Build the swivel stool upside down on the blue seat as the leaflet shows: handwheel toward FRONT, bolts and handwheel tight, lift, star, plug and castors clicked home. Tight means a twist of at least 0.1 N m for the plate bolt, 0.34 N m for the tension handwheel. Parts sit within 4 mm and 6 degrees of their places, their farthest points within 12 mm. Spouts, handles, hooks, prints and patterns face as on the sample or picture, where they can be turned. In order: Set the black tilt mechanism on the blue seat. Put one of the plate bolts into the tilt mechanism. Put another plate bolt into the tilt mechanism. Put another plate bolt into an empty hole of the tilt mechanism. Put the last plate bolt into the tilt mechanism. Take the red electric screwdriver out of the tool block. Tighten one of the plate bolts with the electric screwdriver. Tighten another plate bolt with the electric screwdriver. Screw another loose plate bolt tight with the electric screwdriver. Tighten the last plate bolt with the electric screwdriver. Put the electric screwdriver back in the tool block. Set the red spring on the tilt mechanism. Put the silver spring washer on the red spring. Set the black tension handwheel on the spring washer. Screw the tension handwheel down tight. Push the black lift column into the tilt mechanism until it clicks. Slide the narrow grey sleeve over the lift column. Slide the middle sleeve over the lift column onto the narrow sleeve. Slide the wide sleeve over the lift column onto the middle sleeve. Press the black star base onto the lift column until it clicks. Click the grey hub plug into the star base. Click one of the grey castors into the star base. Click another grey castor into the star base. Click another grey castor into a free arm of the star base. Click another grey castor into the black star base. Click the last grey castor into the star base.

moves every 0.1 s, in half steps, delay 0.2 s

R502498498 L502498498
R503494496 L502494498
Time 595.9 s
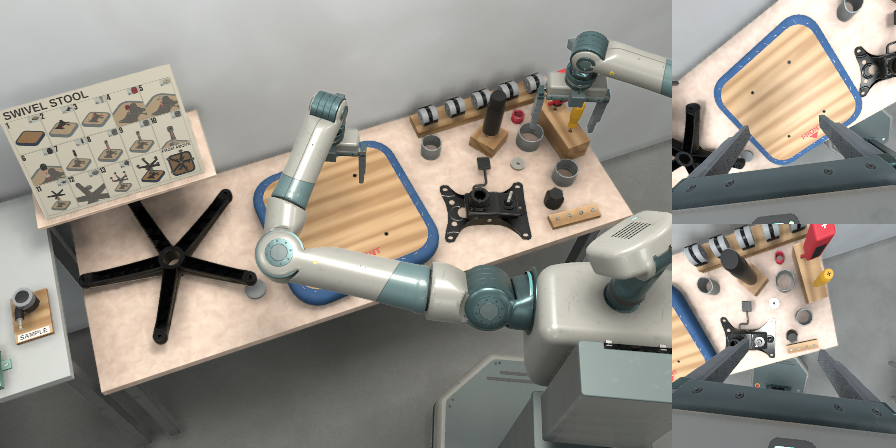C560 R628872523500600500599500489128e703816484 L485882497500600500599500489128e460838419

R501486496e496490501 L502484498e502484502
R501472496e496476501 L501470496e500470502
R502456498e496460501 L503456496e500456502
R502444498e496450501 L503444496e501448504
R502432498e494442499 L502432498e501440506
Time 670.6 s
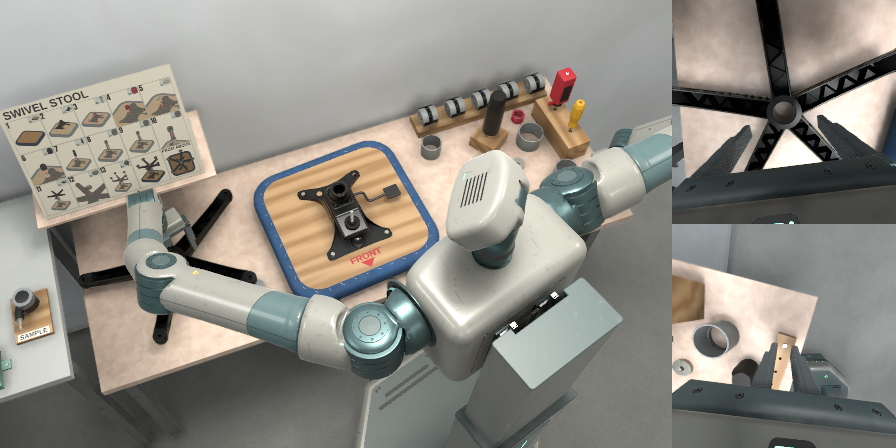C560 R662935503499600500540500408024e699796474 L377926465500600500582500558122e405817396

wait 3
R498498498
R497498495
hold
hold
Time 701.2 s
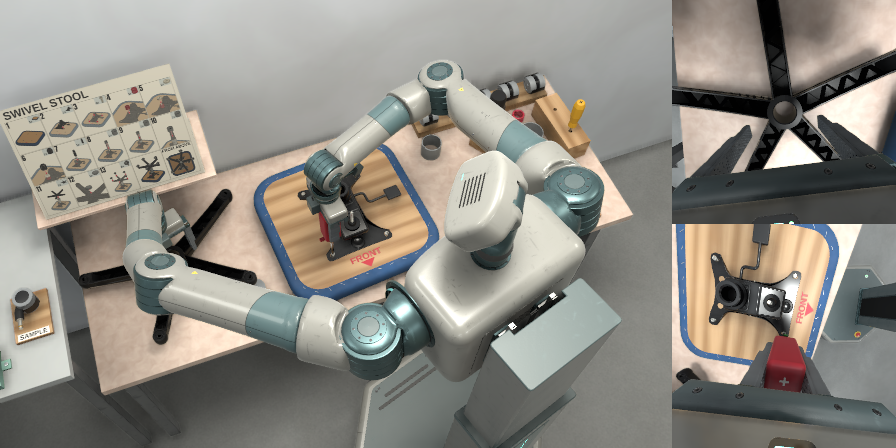C560 R482897467500600499543500410042e550825518 L376926465500600500582500558122e405817396

hold
hold
hold
hold
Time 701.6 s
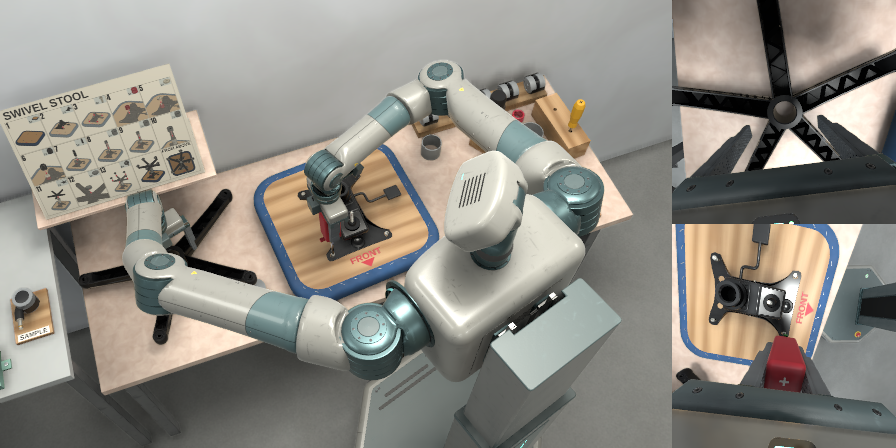C560 R482897467500600500543500410042e550825518 L376926465500600500582500558122e405817396

R502514500
hold
R502514500
hold
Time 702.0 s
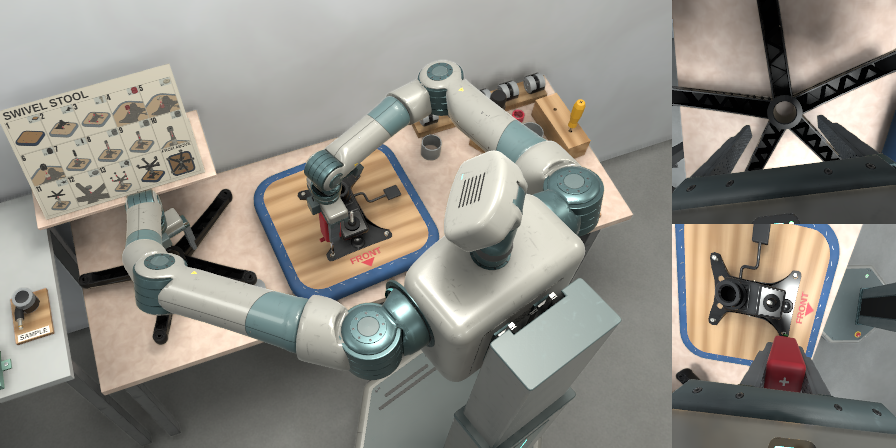C560 R482897467500600499543500410042e550825518 L376926465500600500582500558122e405817396

R504516499
hold
hold
hold
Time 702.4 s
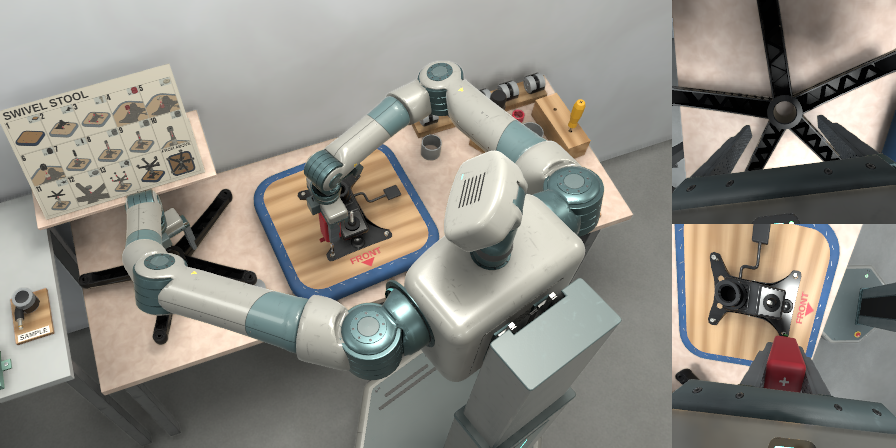C560 R482898467500600499543500410042e550825518 L376926465500600500582500558122e405817396

R502514500
R502514500
R502516500
hold
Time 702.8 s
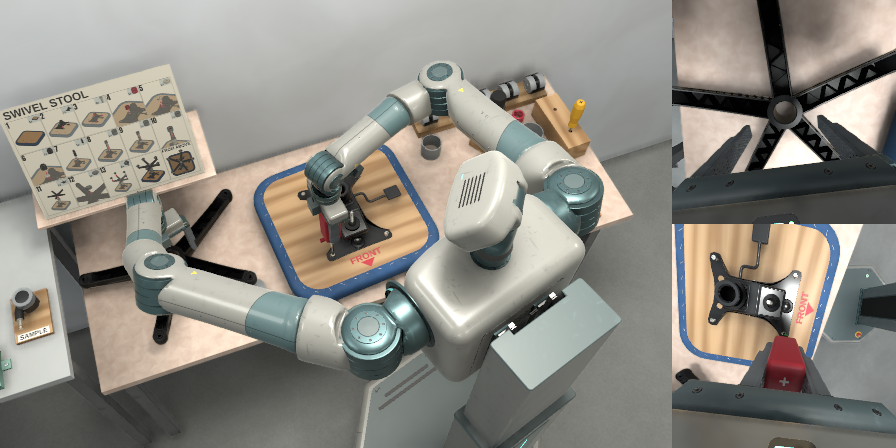C560 R482898467500600500543500410042e550826518 L376926465500600500582500558122e405817396

hold
hold
hold
hold
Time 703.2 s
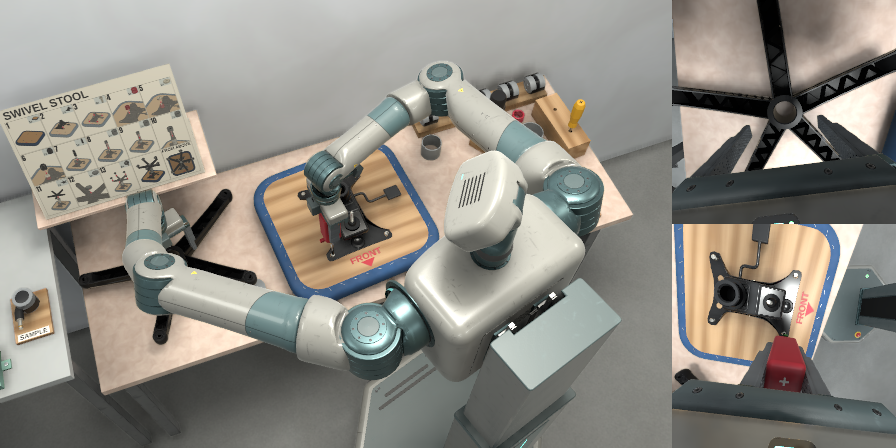C560 R482898467500600499543500410042e550826518 L376926465500600500582500558122e405817396

hold
R504516501
hold
hold
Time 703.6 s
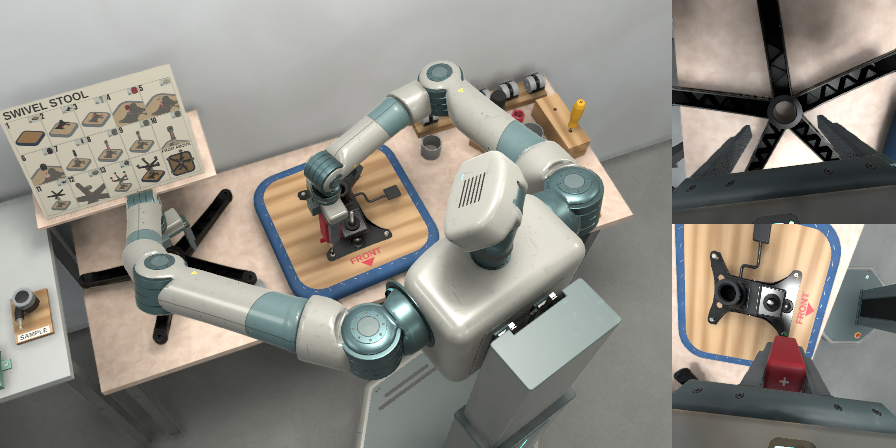C560 R482898467500600500544500410042e550826518 L376926465500600500582500558122e405817396

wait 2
R502504500500500502500
R502510500
R502508500500498502500
R502504498502496502500
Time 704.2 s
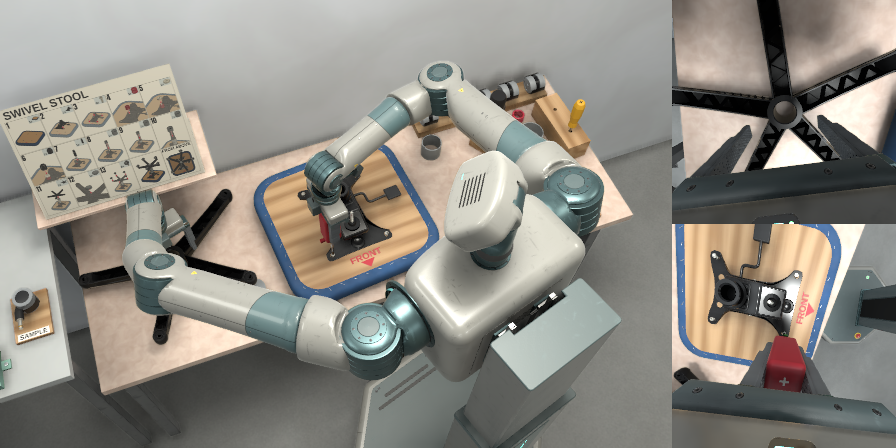C560 R482898467500600499545500411042e550826518 L376926465500600500582500558122e405817396

R502502498502494502500
R502500498
R502498500500496502500
R502494500
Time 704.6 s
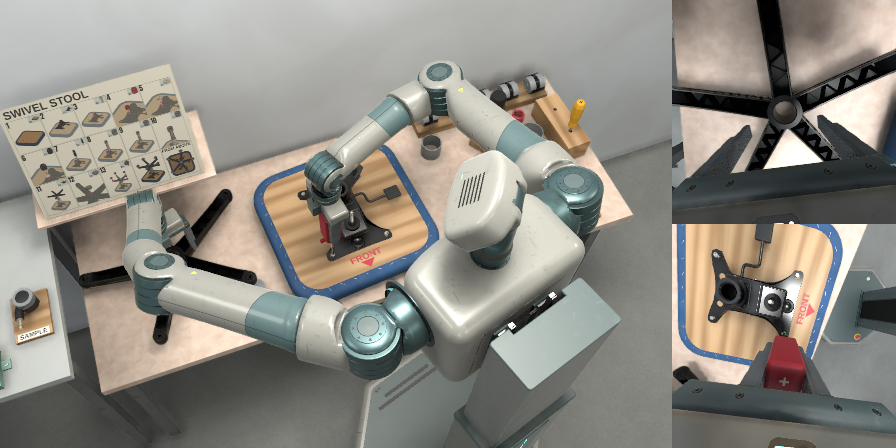C560 R482898467500600500547500412042e550825518 L376926465500600500582500558122e405817396

R502488500
R502482500
R499478510
R495478523
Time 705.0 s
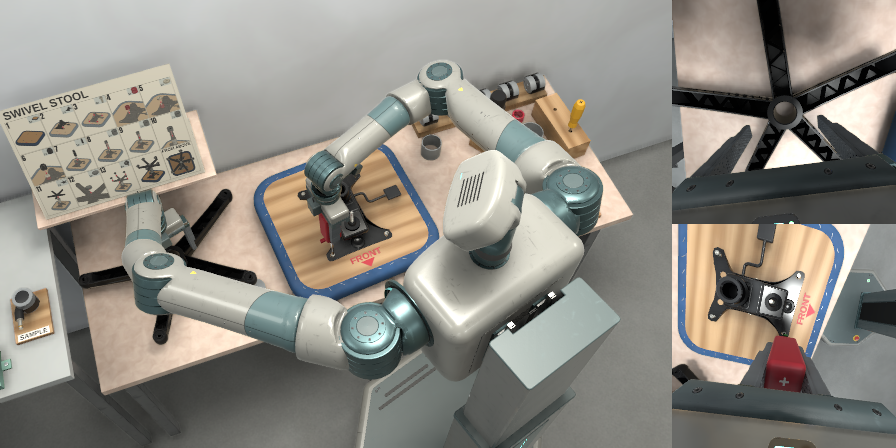C560 R482897467499600499548500412042e551825518 L376926465500600500582500558122e405817395

R483478550
R471482573
R459486599
R453492614
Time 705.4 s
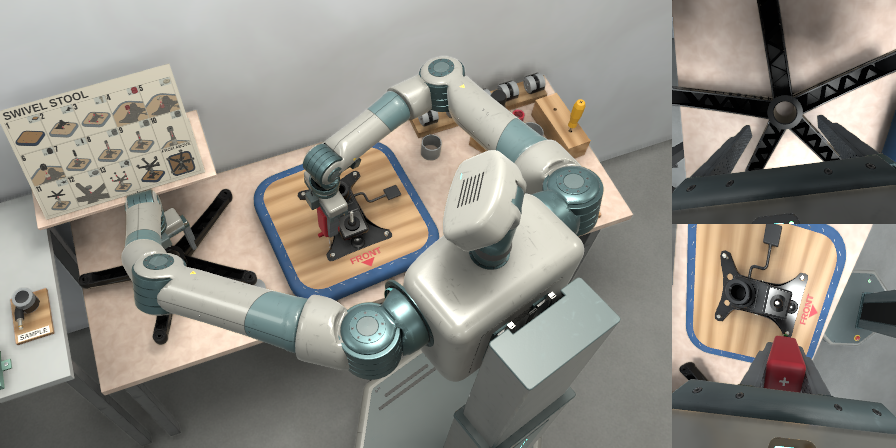C560 R480894472499600499548500412042e552822519 L376926465500600500582500558122e405817395

R450494624
R449496626
R450500622
R453504612
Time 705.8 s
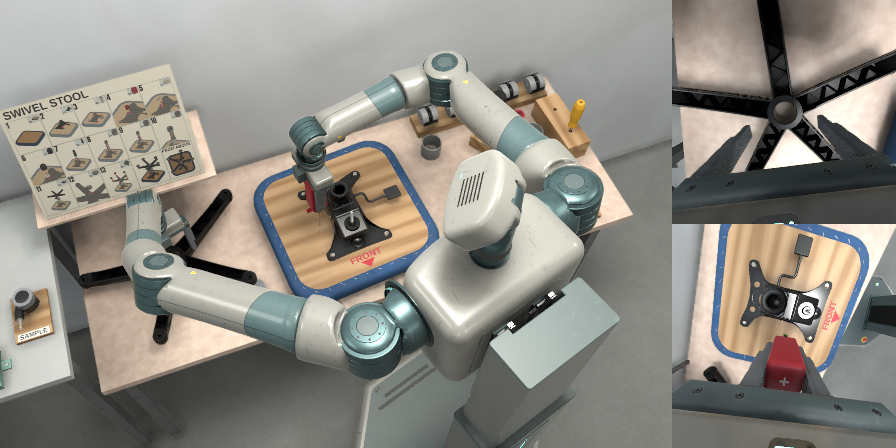C560 R471893492500600499548499412042e552820520 L376926465500600500582500558122e405817395

R462508592
R474510567
R486510538
R495508518
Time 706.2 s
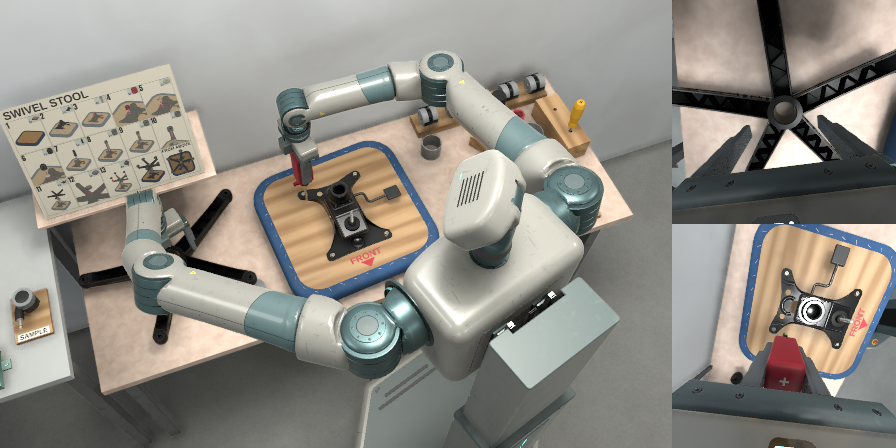C560 R463894511499600499548499412042e548819518 L376926465500600500582500558122e405817395

R501504506
hold
hold
R502498498
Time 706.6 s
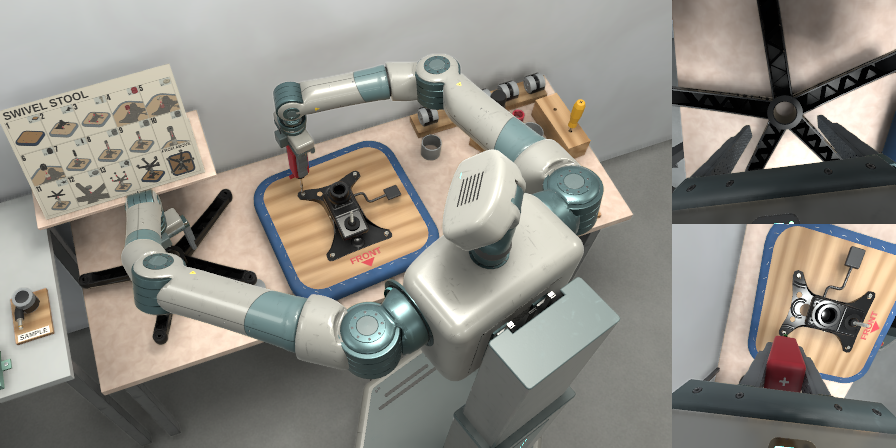C560 R462896514499600499548500412042e548820518 L376926465500600500582500558122e405817395

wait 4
R504502499
R504508499
R504518499
R502526500
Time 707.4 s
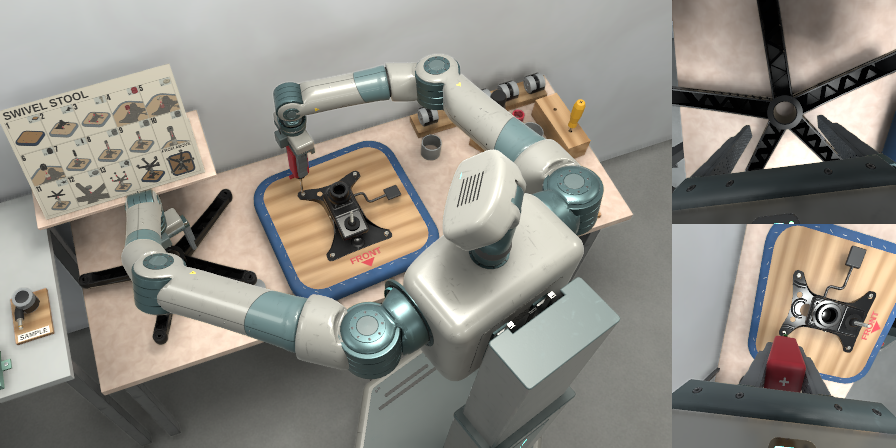C560 R462897514499600500548500412042e548820517 L376926465500600500582500558122e405817395

hold
R502524500
R502522500
R502520500
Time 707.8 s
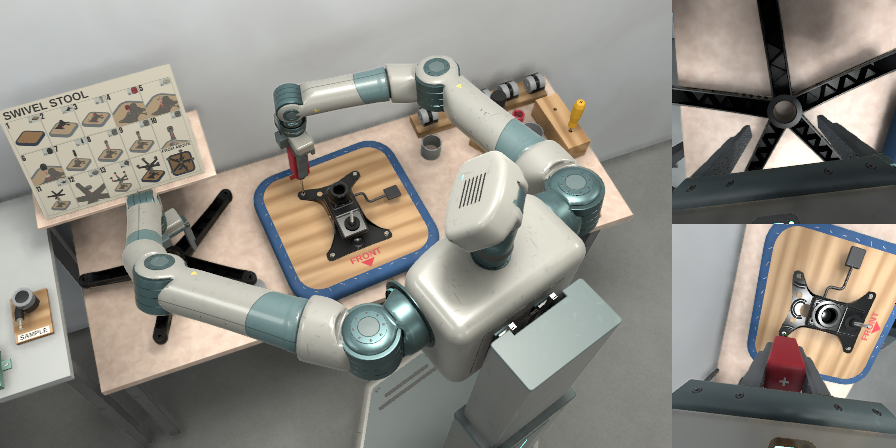C560 R462897514499600500548500412042e547820517 L377926465500600500582500558122e405817396

hold
R502518498
hold
R502516498
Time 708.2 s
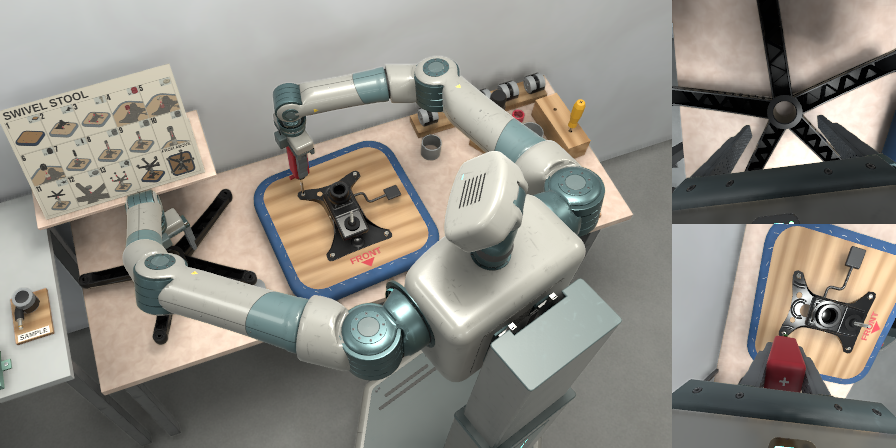C560 R462897514500600499548500412042e547820517 L377926465500600500582500558122e405817396

hold
R502516500
hold
R502516500
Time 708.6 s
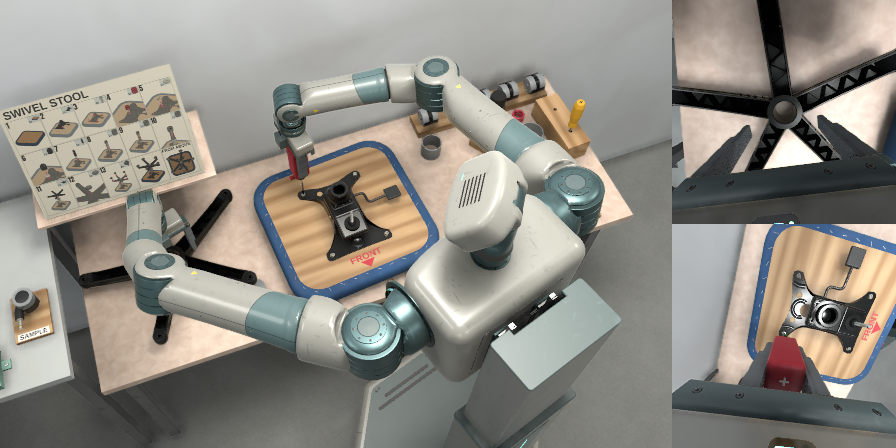C560 R462897514500600500548500412042e547821517 L376926465500600500582500558122e405817396

hold
hold
R502518498
hold
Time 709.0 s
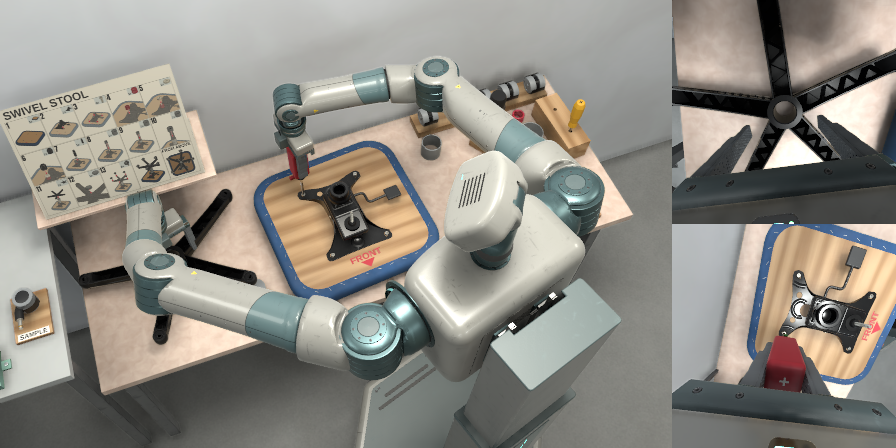C560 R462897514500600499548500412042e547821517 L376926465500600500582500558122e405817396

hold
hold
hold
hold
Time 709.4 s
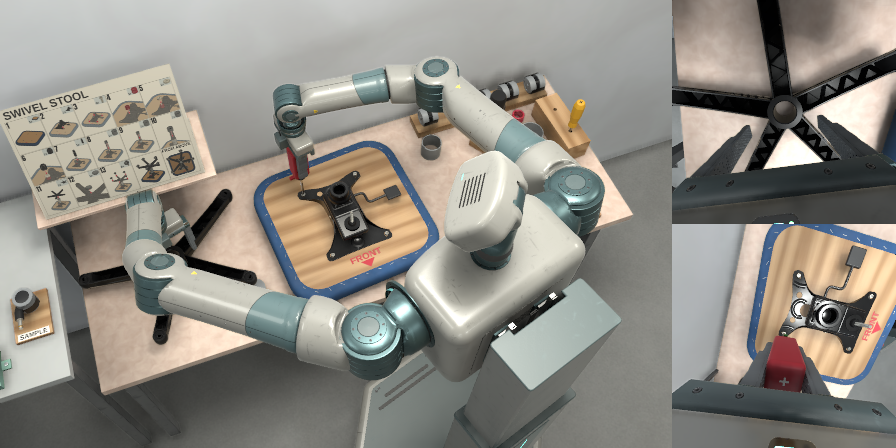C560 R462898514500600500548500412042e547821517 L376926465500600500582500558122e405817396

hold
hold
R502516500
hold
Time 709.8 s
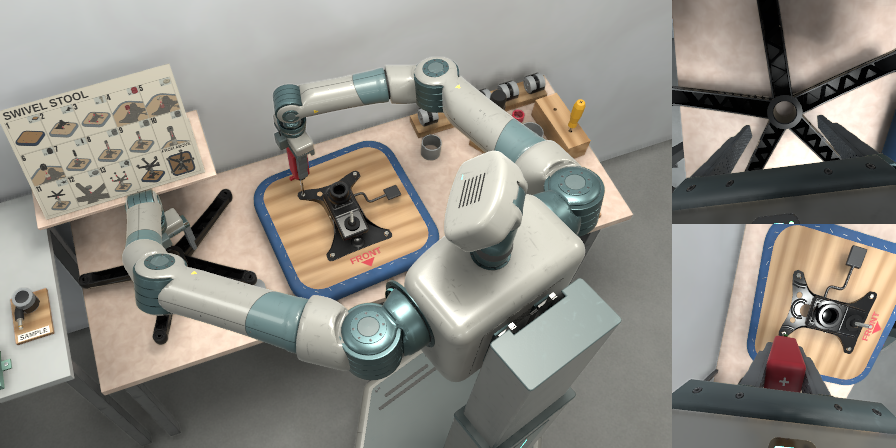C560 R462898514500600500548500412042e547821517 L376926465500600500582500558122e405817396

R502518500
hold
R502516498
hold
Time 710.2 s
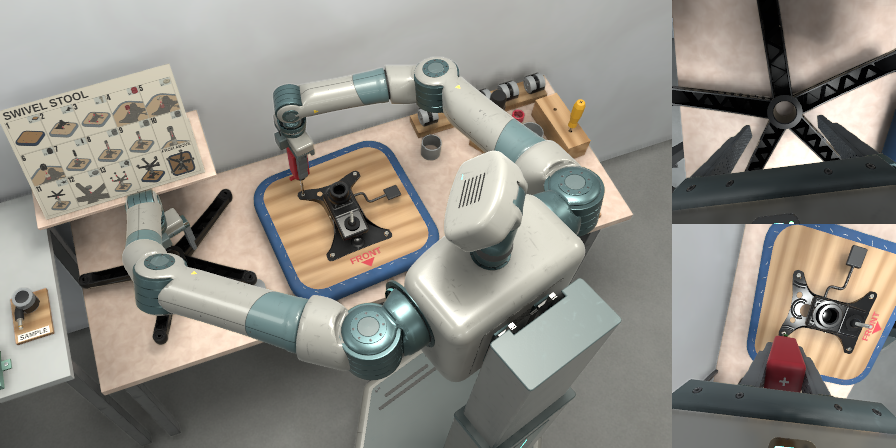C560 R462898514500600499548500412042e547821517 L376926465500600500582500558122e405817396

R502516498
hold
R502518500
hold
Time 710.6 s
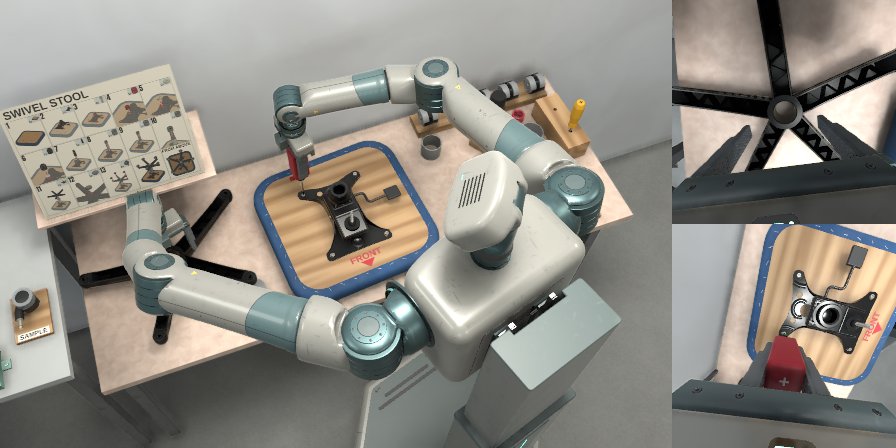C560 R462898514500600500548500412042e547821517 L376926465500600500582500558122e405817396

hold
hold
hold
hold
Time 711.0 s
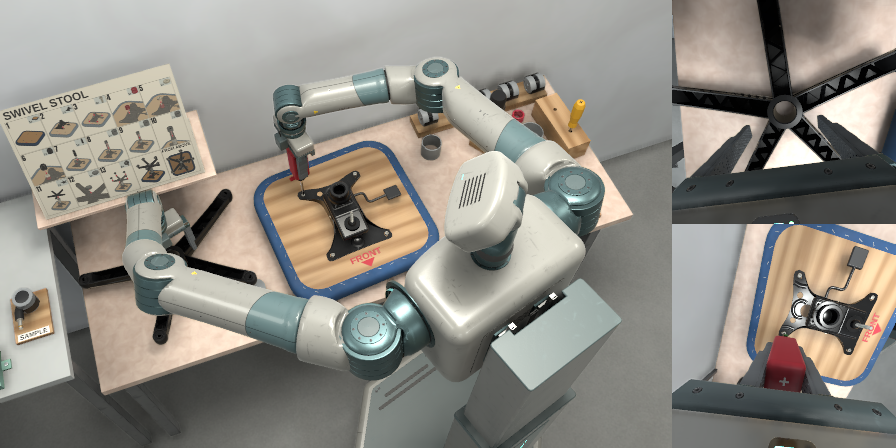C560 R462898514500600500549500413042e547821517 L376926465500600500582500558122e405817396

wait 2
R502516500
hold
R502518500
hold
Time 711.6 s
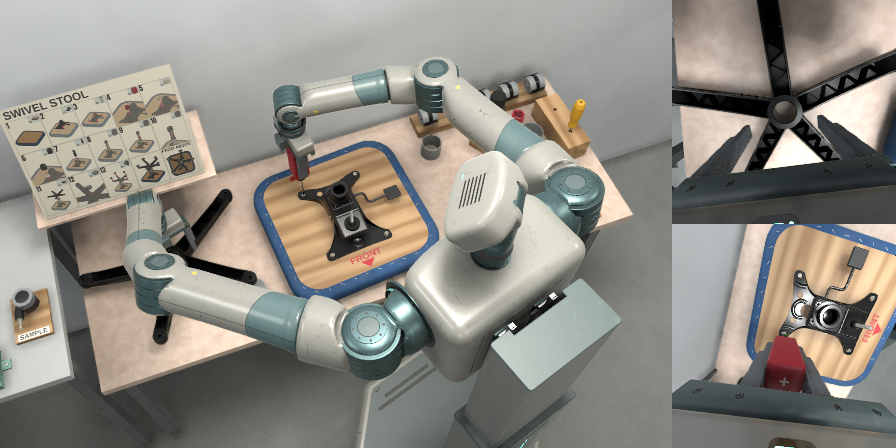C560 R462898514500600499549500413042e547821517 L377926465500600500582500558122e405817396

hold
R502506500500500502500
R502512498
R502510498502498502500
R502506498502496502500
R502504498502494502500
R502502500
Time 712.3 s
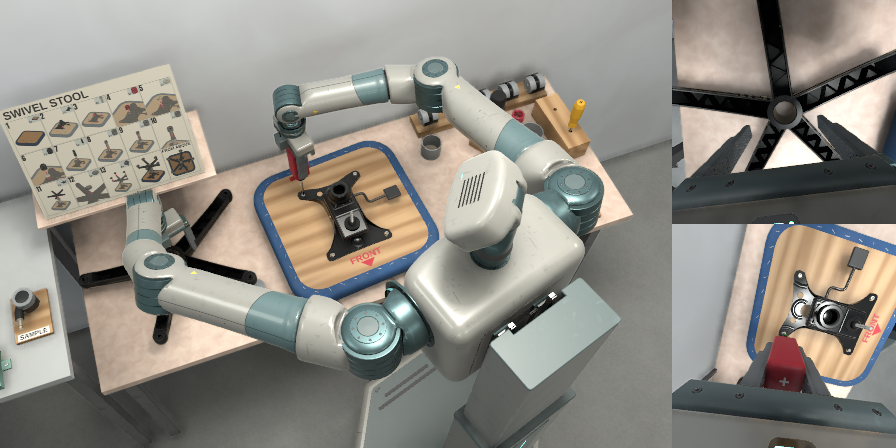C560 R462898514500600500550500414042e547821517 L376926465500600500582500558122e405817396

R502500500
R502496500500498502500
R502490500
R504484501
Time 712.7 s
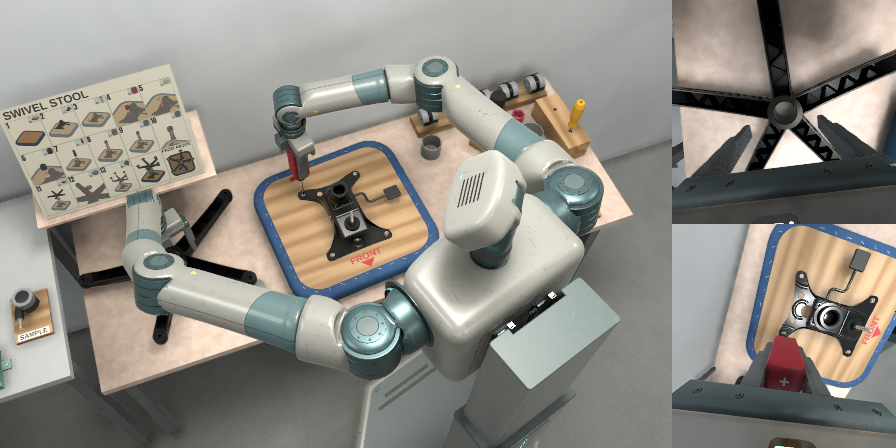C560 R462898514500600500552500415042e547821517 L376926465500600500582500558122e405817395

R512478504
R527476508
R554478520
R578482532
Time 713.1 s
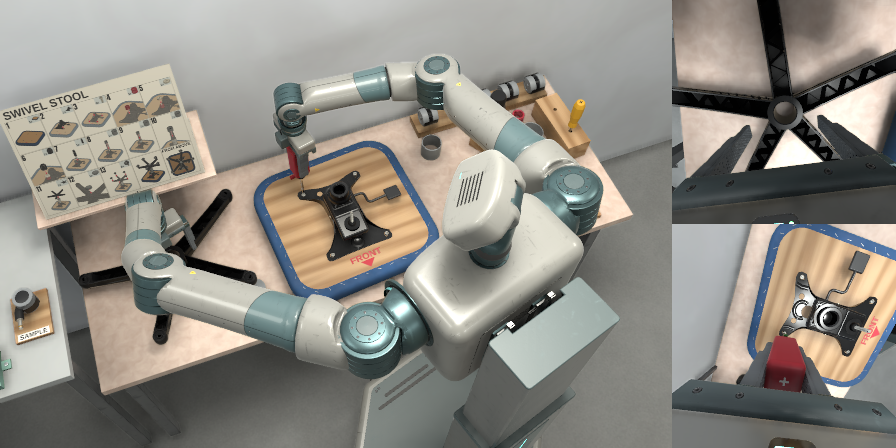C560 R463896515499600500552500415042e549819518 L376926465500600500582500558122e405817395

R603488543
R616492547
R622498550
R615502545
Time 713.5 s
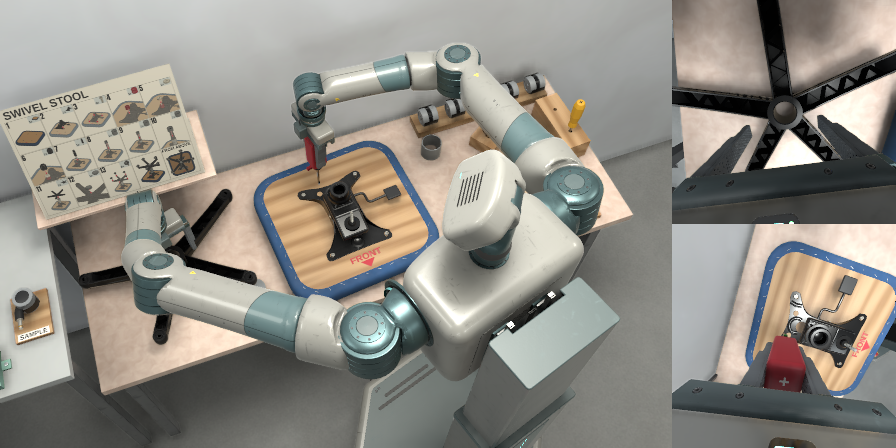C560 R478894522499600500552501415042e565818526 L376926465500600500582500558122e405817395

R596508536
R571510526
R542512516
R521510507
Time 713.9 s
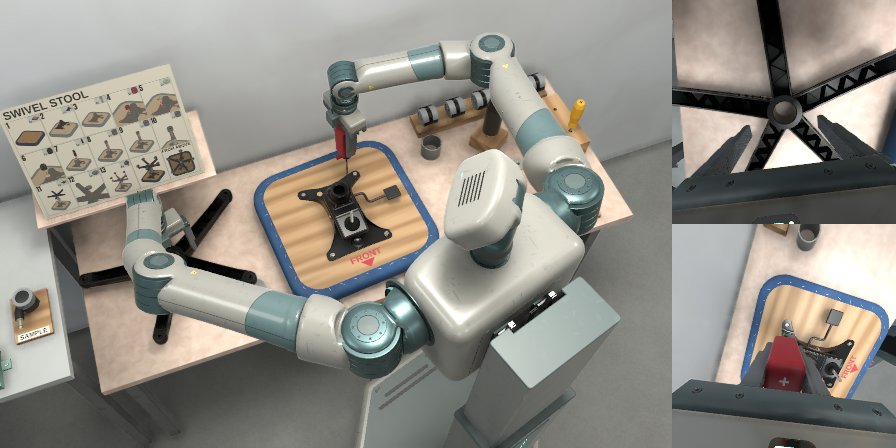C560 R496895529499600500552500415042e581818531 L376926465500600500582500558122e405817395

hold
hold
hold
hold
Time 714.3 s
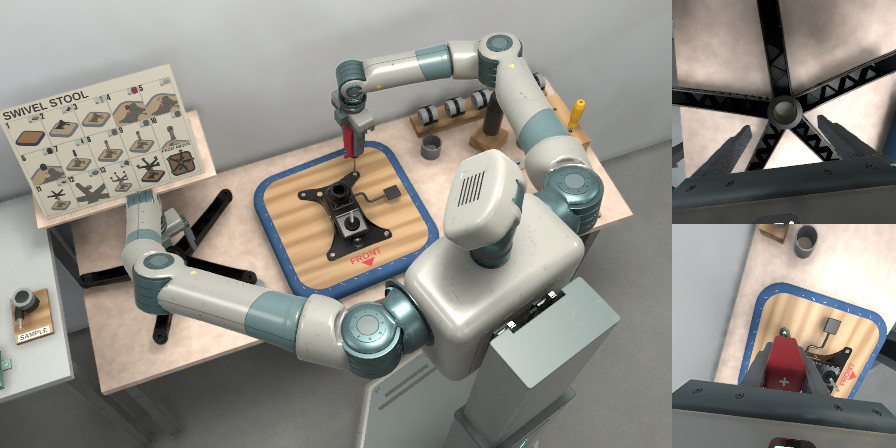C560 R498896530499600500552500415042e583819531 L376926465500600500582500558122e405817395

R502500500
R502506500
R502516500
R502524500
R502526500
R502524500
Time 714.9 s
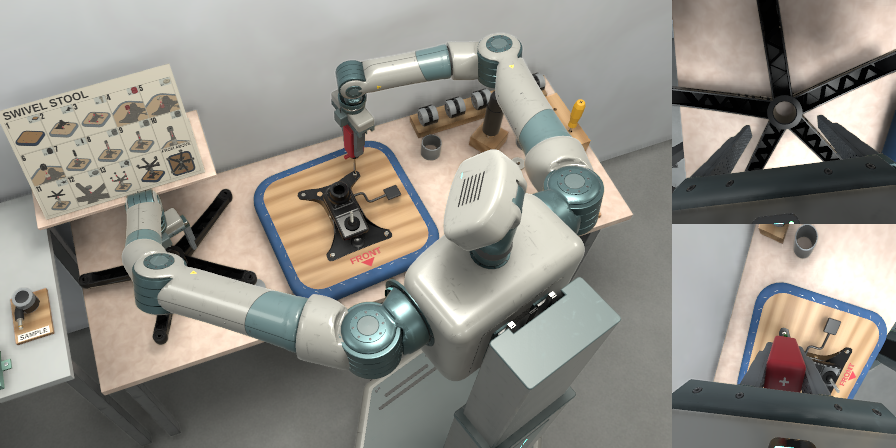C560 R498897530500600499552500415042e583820531 L376926465500600500582500558122e405817395

R502520500
hold
hold
hold
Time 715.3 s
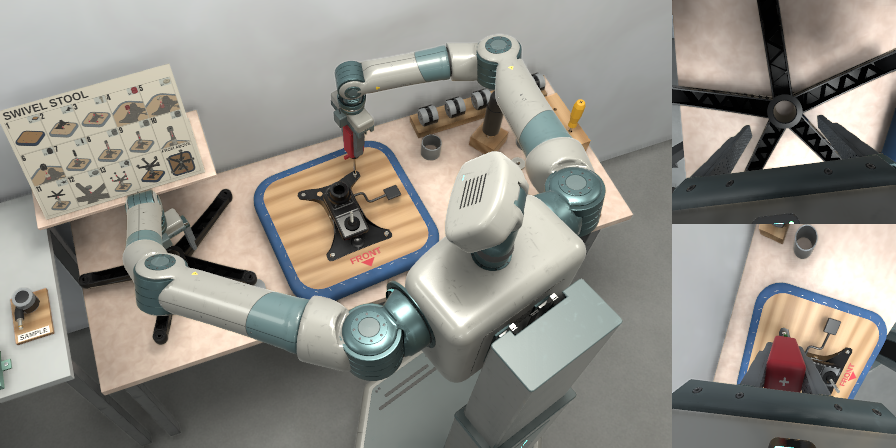C560 R498897530500600500552499415042e582820531 L377926465500600500582500558122e405817396

R504518501501500504500
hold
hold
hold
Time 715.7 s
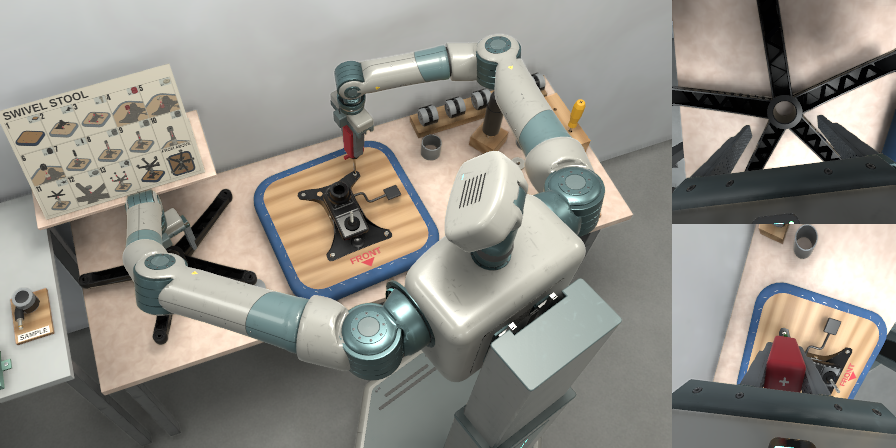C560 R498897530500600500552500415042e583820531 L377926465500600500582500558122e405817396

hold
hold
R502516500
R502516500
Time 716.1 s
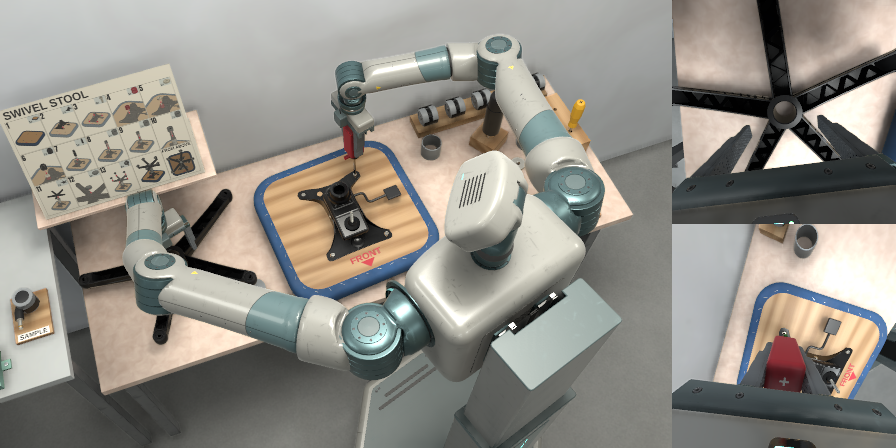C560 R498898530500600499552500415042e583820531 L376926465500600500582500558122e405817396

R502518500
hold
hold
hold
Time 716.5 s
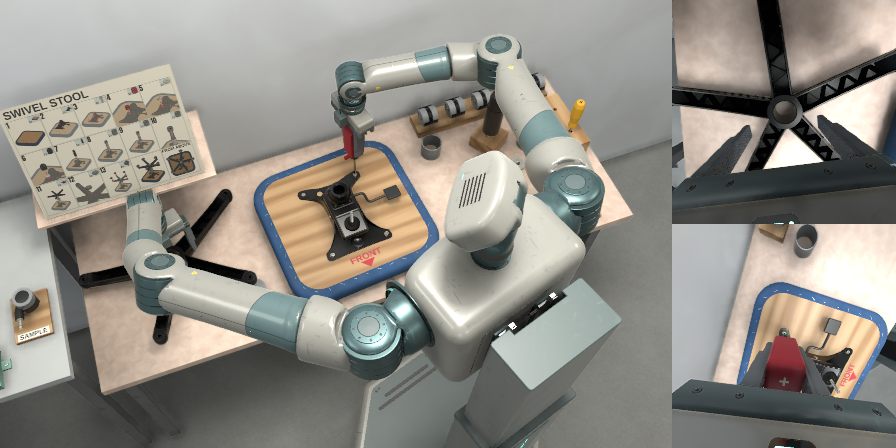C560 R498898530500600500552500415042e583820531 L376926465500600500582500558122e405817396

hold
hold
R502518500
hold
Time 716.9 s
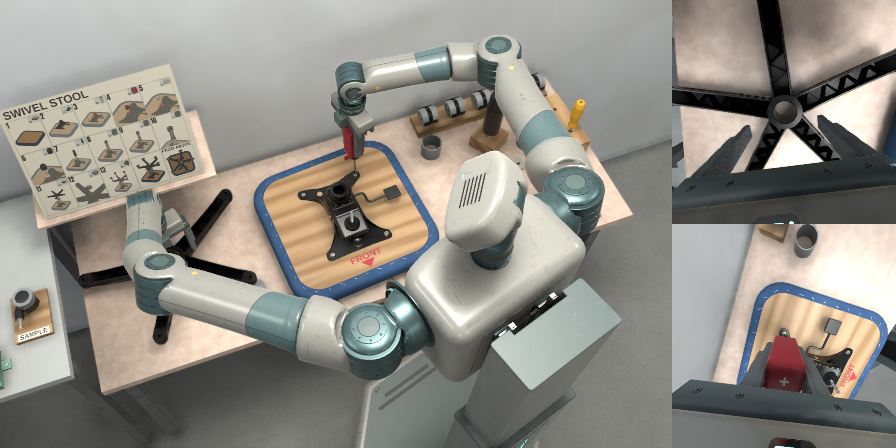C560 R498898530500600499552500415042e583820531 L376926465500600500582500558122e405817396

hold
hold
R502518500
hold
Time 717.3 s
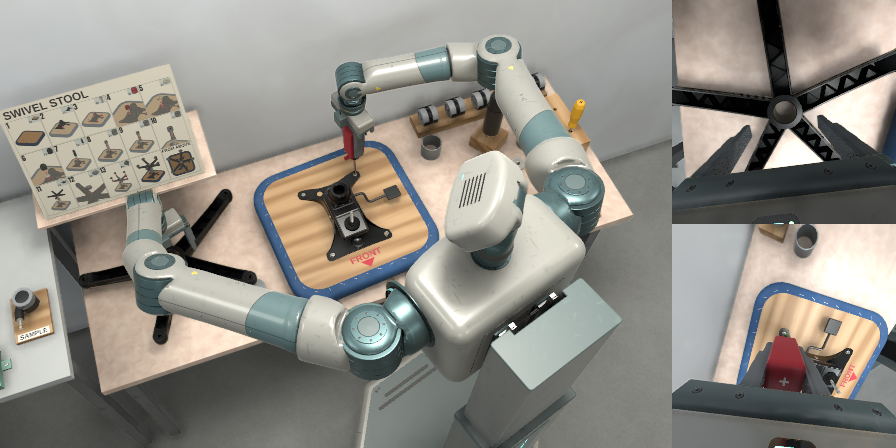C560 R498898530500600499552500415042e583820531 L376926465500600500582500558122e405817396

hold
hold
hold
hold
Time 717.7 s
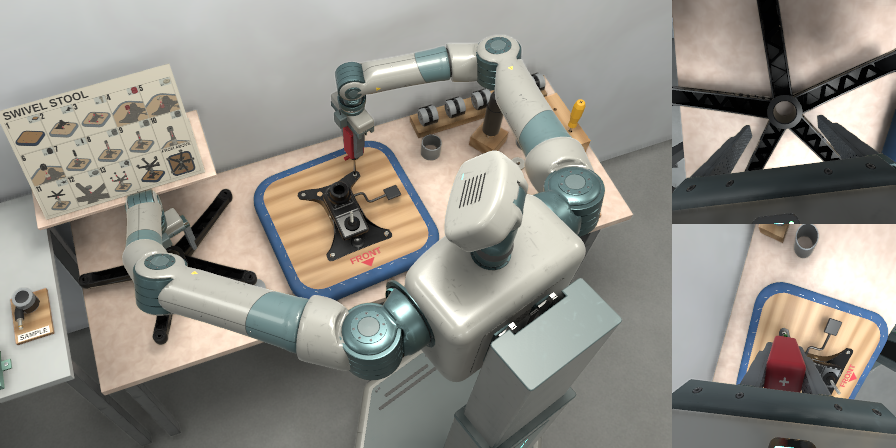C560 R498898530500600500554500416042e583820531 L376926465500600500582500558122e405817396

R502518500
hold
hold
R502506500500500502500
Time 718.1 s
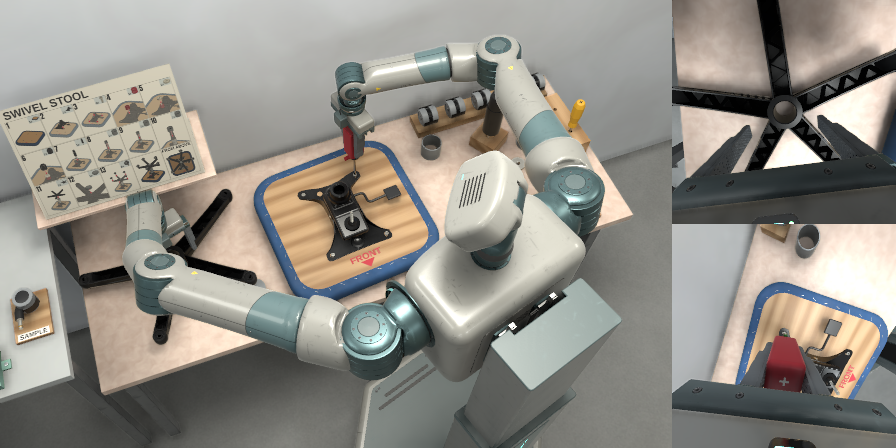C560 R498898530500600500554500416042e583820531 L376926465500600500582500558122e405817396

R502512500
R502510500500498502500
R502506500501496504500
R502504500501494504500
R502502500
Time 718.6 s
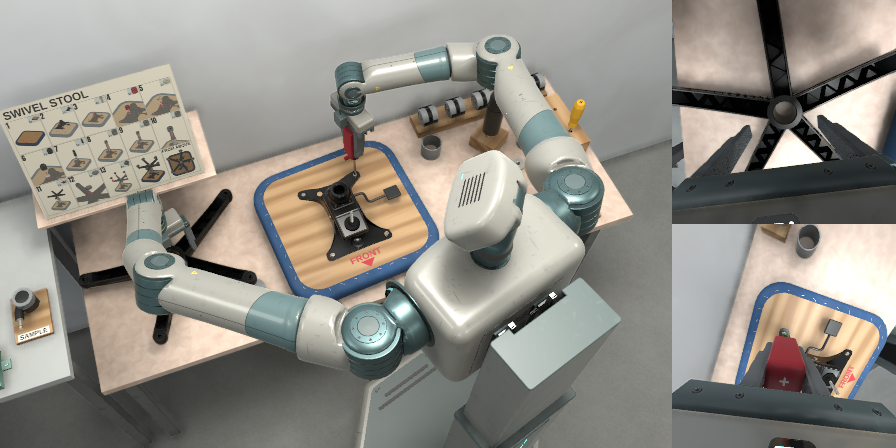C560 R498898530500600499555499416042e583820531 L376926465500600500582500558122e405817396

R502500500
R502498500
R502492500
R502484500
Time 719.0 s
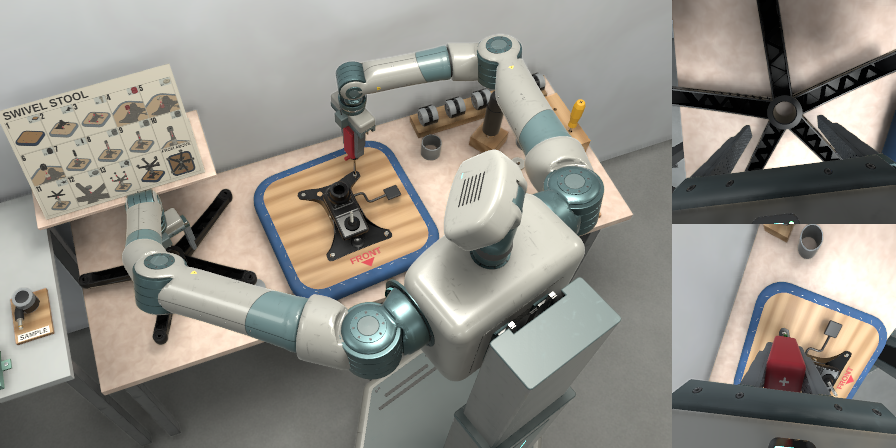C560 R498898530499600499557500418042e583820531 L376926465500600500582500558122e405817395

R510476503
R521468505
R545462513
R568456520500502500500
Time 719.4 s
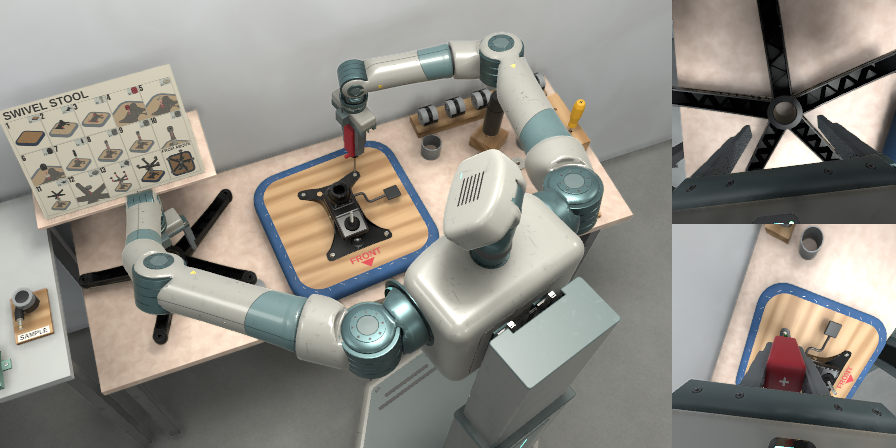C560 R499895530498600500557501418042e585819532 L376926465500600500582500558122e405817395

R591452529500504500500
R608448536500506500500
R618444539498506498500
R620444540498506498500
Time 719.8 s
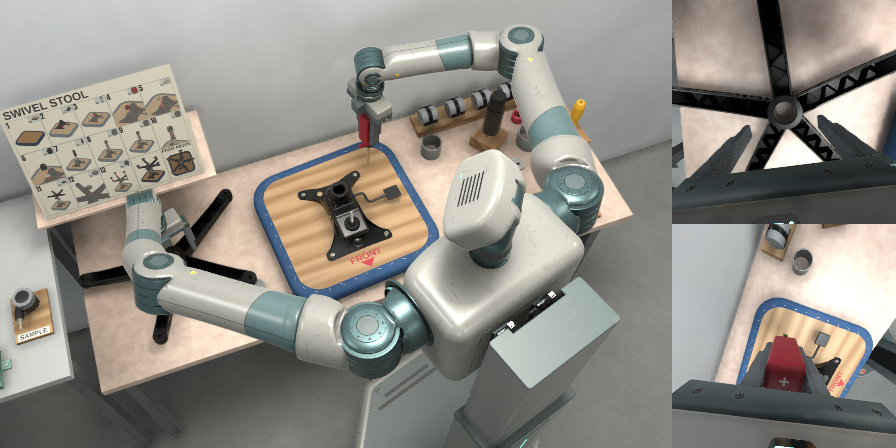C560 R513888535498600500555501417042e599814534 L376926465500600500582500558122e405817395

R620444538
R620444538500504500500
R620444540500504500500
R620446540500506500500e600470478 Le505504509
